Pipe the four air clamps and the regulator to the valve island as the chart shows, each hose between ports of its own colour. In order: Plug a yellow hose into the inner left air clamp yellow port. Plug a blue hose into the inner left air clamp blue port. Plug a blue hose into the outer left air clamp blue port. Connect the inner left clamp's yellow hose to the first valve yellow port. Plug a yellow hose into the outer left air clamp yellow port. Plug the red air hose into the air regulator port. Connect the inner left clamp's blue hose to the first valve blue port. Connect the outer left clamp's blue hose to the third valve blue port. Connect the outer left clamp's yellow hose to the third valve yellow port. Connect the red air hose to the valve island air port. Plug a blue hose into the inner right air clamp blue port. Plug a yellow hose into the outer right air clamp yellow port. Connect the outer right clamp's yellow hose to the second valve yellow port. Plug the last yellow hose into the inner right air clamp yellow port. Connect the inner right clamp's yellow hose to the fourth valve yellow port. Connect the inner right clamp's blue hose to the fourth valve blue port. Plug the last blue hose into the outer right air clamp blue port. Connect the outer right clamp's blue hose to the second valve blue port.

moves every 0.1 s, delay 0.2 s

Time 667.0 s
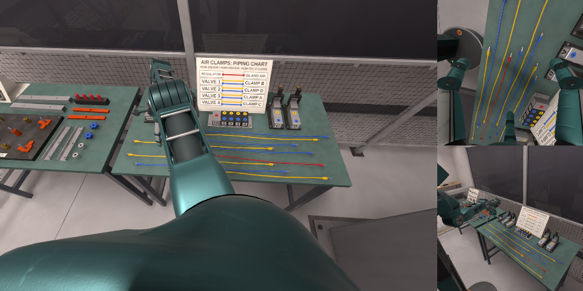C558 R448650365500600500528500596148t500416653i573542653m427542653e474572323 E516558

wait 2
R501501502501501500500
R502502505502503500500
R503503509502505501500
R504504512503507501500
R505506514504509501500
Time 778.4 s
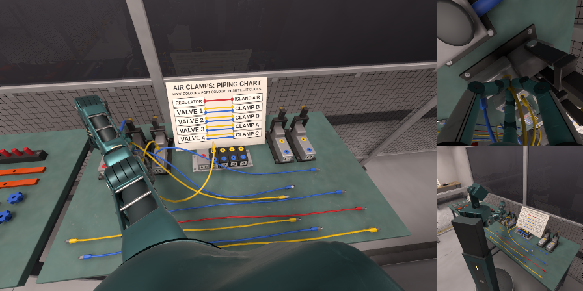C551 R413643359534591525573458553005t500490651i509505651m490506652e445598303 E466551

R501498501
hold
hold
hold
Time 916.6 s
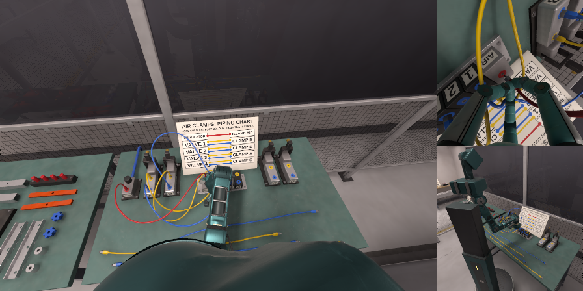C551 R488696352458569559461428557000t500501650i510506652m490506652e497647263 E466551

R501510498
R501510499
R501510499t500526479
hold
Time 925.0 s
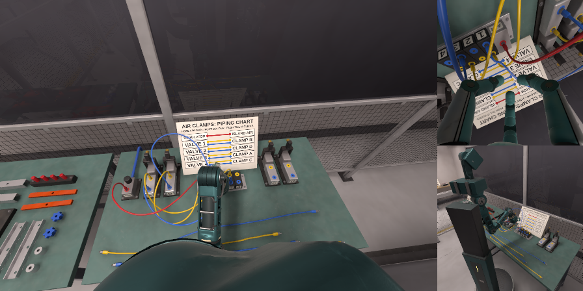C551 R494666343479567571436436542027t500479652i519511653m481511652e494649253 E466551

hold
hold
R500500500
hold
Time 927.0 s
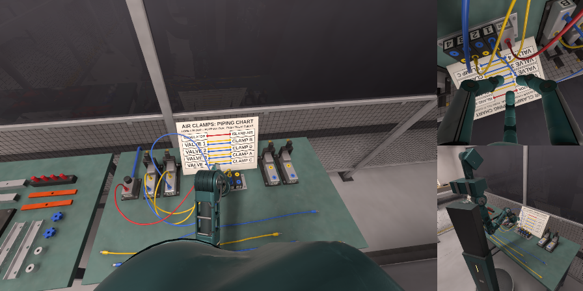C551 R495666340483571569423447536027t500479652i518511653m481511652e493650250 E466551

R501500487495485472500
R502500487494485471500
R502500487494485471500
R501500487494486472500
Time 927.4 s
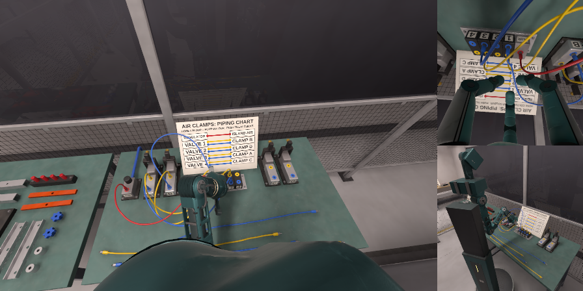C551 R496666335499580561403485519027t500479652i518511653m481511652e492650246 E466551

R502500486493486472500
R502500486493486471500
R501500486493486471500
R501500486493486472500
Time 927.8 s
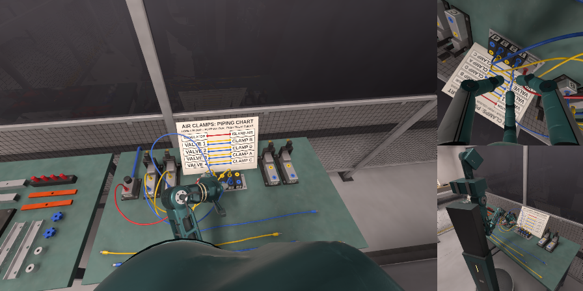C551 R497666329522581554404528497027t500479652i518511653m481511652e493650241 E466551

R502500486492486472500
R502500487492486472500
R501500488494487475500
R501500490495489479500
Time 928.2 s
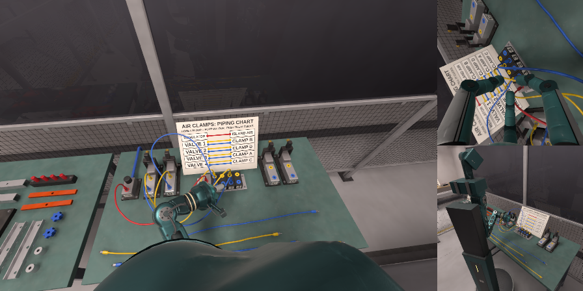C551 R499666322545573552428564473027t500479652i518511653m481511652e498650234 E466551

R501500493496492484500
R501500495497495490500
hold
hold
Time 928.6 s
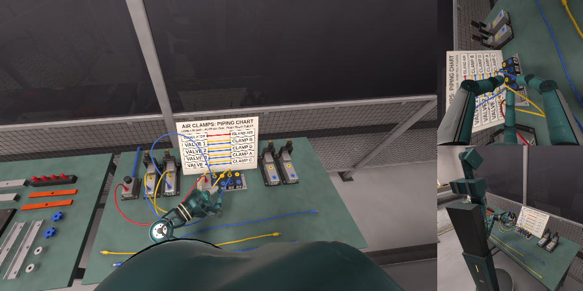C551 R499665319556562554454578459027t500479652i518511653m481511652e502649230 E466551

R500500500500500500500
hold
B500500499
B497500492
B492500478
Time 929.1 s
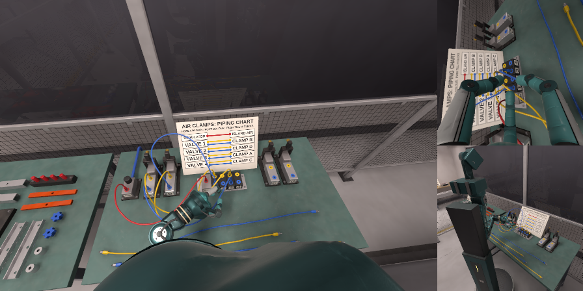C551 R499665318557561555456579458027t500479652i518511653m481511652e502649230 E466551

B486500465
B482501455
B477501445
R502500499 B475501439
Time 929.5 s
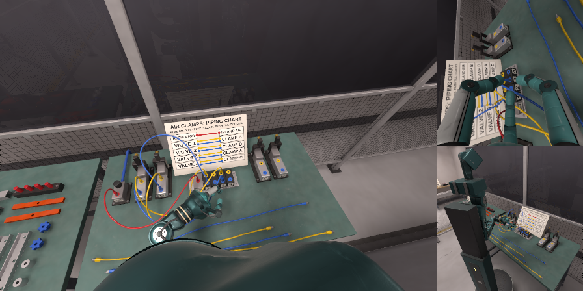C551 R500665318557561555456579458027t500479652i518511653m481511652e503649229 E466551

B474501436
B474501434
B475501436
B477501443
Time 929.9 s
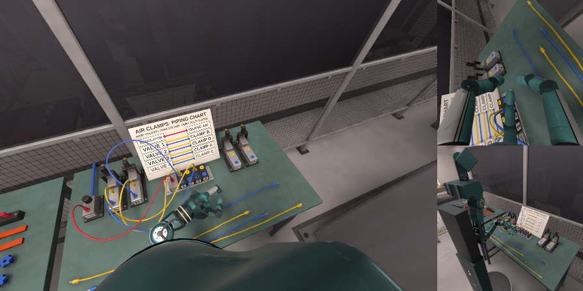C551 R500665318557561555455579458027t500479652i518511653m481511652e502649230 E466551

B481500451
B486500463
B491500475
R497500501 B496500487
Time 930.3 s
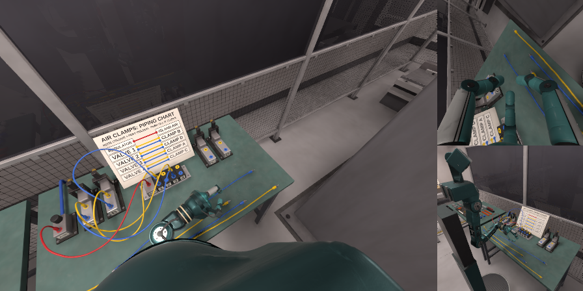C551 R499665319557561555455579458027t500479652i518511653m481511652e501649231 E466551

B502500488
B507500476
B512499459
B515499445
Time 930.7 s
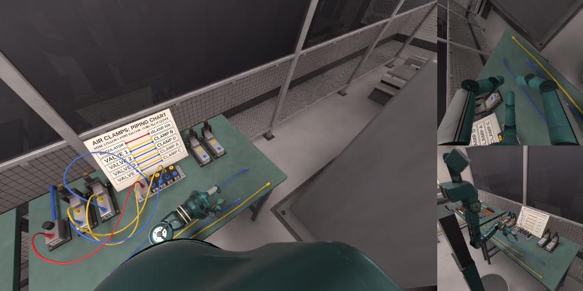C551 R499665318557561555456579458027t500479652i518511653m481511652e502649231 E466551

R501501502 B518499435
B519498428
R501500500500501500500 B521498424
B521498426
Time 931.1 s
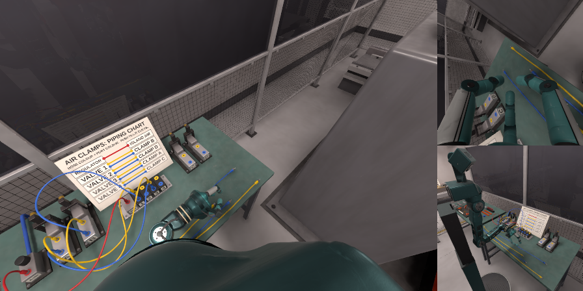C551 R500665318557561555456579458027t500479652i518511653m481511652e502649230 E466551

B520498430
B517498437
R500500500 B514499448
B511499462
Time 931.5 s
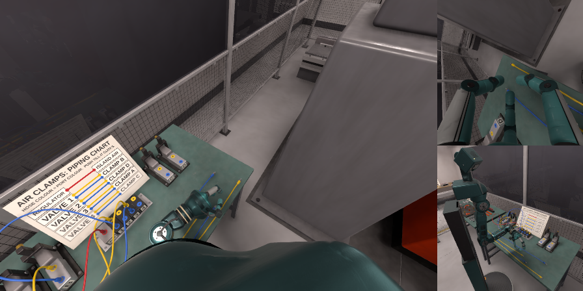C551 R500665318558561554455579458027t500479652i518511653m481511652e503649230 E466551

B507499478
R500499499500499500500
R499500499
hold
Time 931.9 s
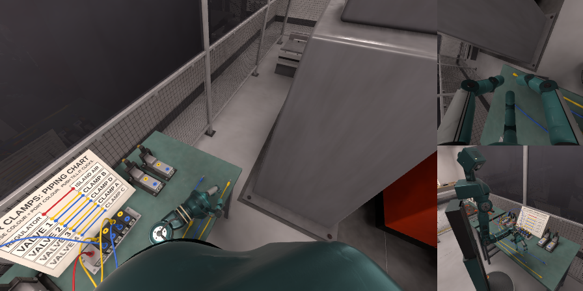C551 R500665318557561554456579458027t500479652i518511653m481511652e502649230 E466551

hold
hold
hold
B500500500 E504500
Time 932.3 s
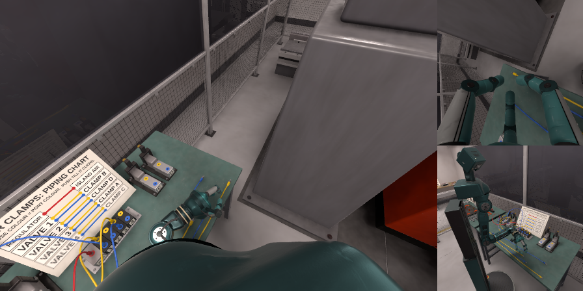C551 R499665318557561555456579458027t500479652i518511653m481511652e502649230 E466551

E523500
E552500
E586500
E615500
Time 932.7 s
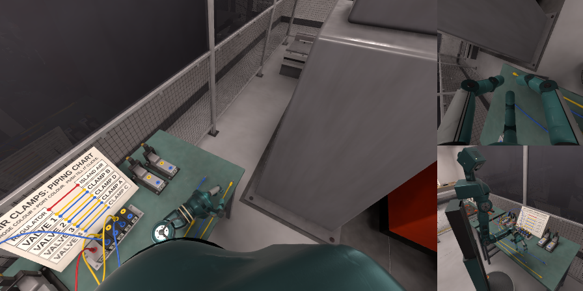C551 R507665318561561550452579462027t500479652i518511653m481511652e502649230 E471551

E636500
E644500
E640500
E623500
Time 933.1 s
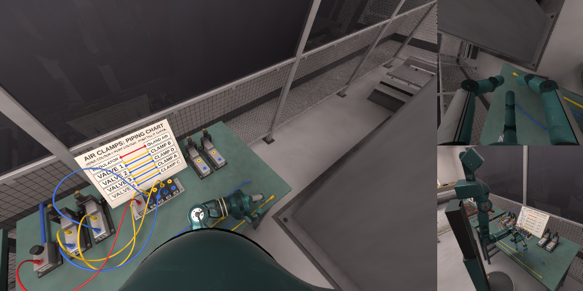C551 R551665303578561511439579491027t500479652i518511653m481511652e502649229 E501551

E596500
E561500
hold
hold
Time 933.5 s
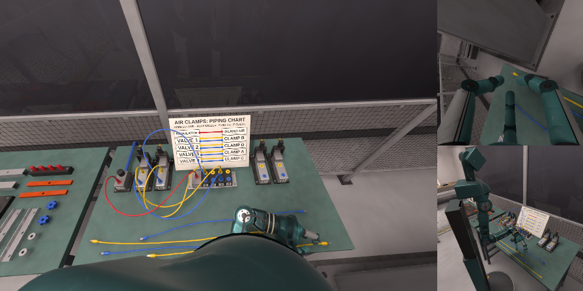C551 R578665272575561476442579519027t500479652i518511653m481511652e502649228 E528551

hold
hold
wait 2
R503499506500499500500
R506499513500497500500
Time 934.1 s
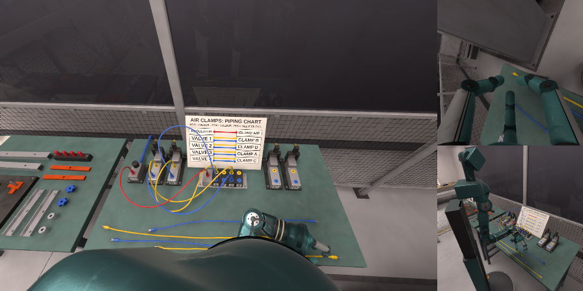C551 R580665269574561472443579522027t500479652i518511653m481511652e502649228 E530551

R511498524500495500500
R516497534500493500500
R520495543500492500500
R522494548500490500500
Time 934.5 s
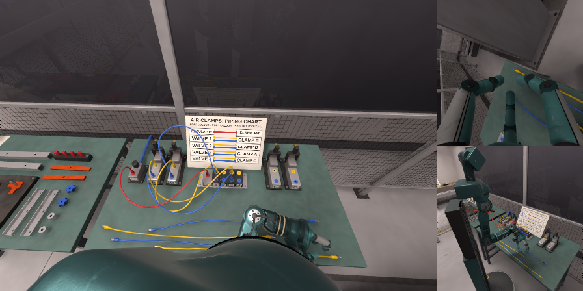C551 R584665277575561476442579519027t500479652i518511653m481511652e505650235 E530551

R523494550500489500500
R523494550500489500500
R520495545501490500500
R517496537501492500500
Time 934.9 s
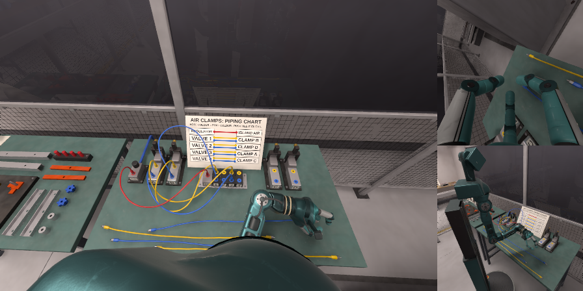C551 R595662300578561488439579508027t500479652i518511653m481511652e511650249 E530551

R512497527500494500500
R508497517500496500500
R504498508
R501500502501499500500
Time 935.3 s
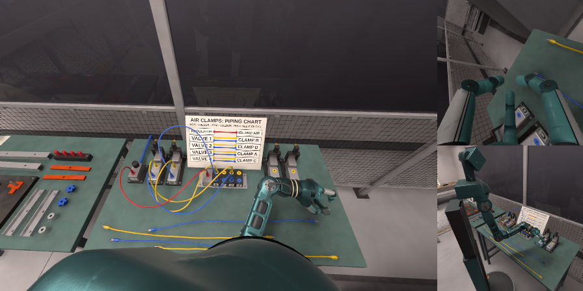C551 R601661313579561495439579503027t500479652i518511653m481511652e516648257 E530551

hold
hold
hold
R500503500e500503500
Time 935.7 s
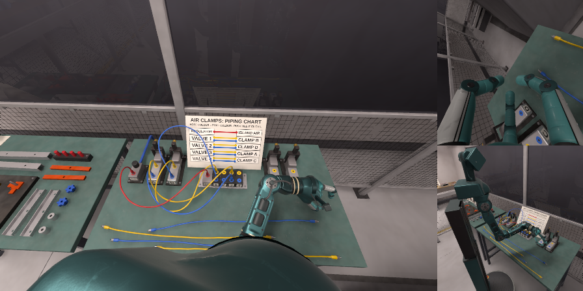C551 R601661314579562496439579503027t500479652i518511653m481511652e516648258 E530551

R500508500e500508500
R500514500e500515500
R500519500e500520500
R500524500e500522500
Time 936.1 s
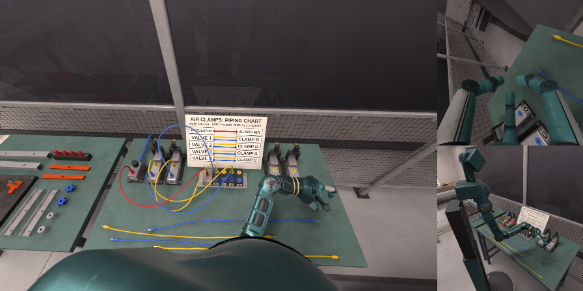C551 R601661314579562496439579503027t500479652i518511653m481511652e516648258 E530551

R500527500e500522499
R500525500e500521499
R500522500e500520500
R500519500e500520500
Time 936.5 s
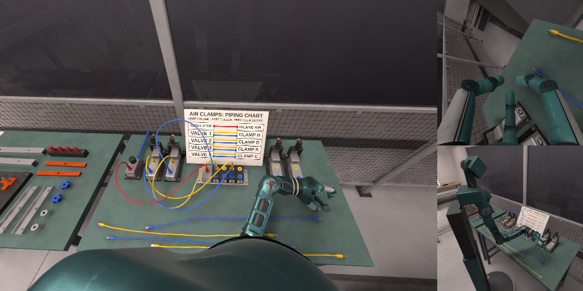C551 R601662314579561496439579503027t500479652i518511653m481511652e516648257 E530551

R500520500e500520500
R500519500e500520500
R500520500e500520500
R500520500e500520500
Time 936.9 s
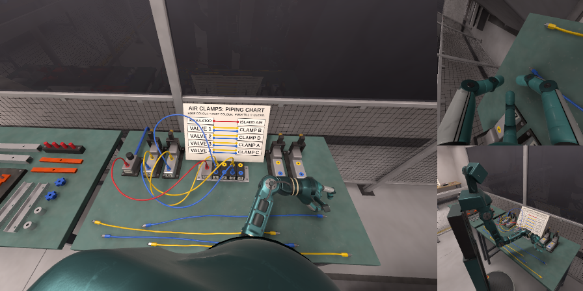C551 R601662314579561496439579503027t500479652i518511653m481511652e516648258 E530551

R500519500e500520500
R500519500e500520500
R500520500e500520500
R500520500e500520500
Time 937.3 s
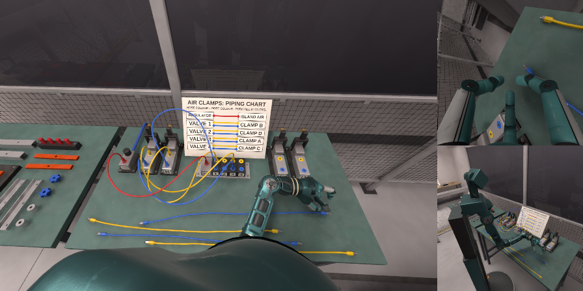C551 R601662314579561496439579503027t500479652i518511653m481511652e516648258 E530551

R500520500e500521500
R500520500e500521500
R500519500e500521500
R500515500e500521501
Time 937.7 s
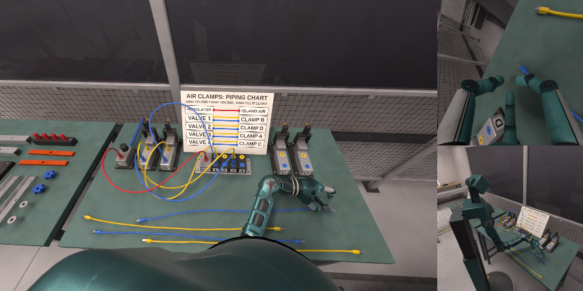C551 R601662314579562496439579503027t500479652i518511653m481511652e516648258 E530551

R500509500e500514501
hold
hold
hold
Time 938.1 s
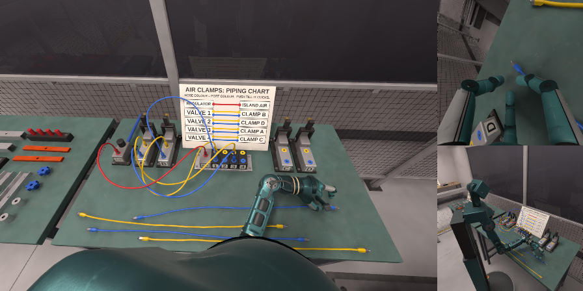C551 R601660314579562496439579503027t500479652i518511653m481511652e516648258 E530551

hold
hold
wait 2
R504502497
R509504494500501500500
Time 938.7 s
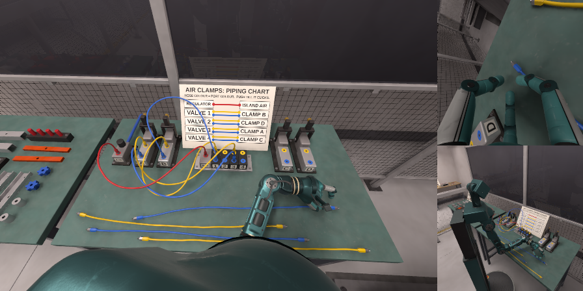C551 R601661314579561496439579503027t500479652i518511653m481511652e516648258 E530551

R515507490
R518508488500502500500
R516510490
R511510494
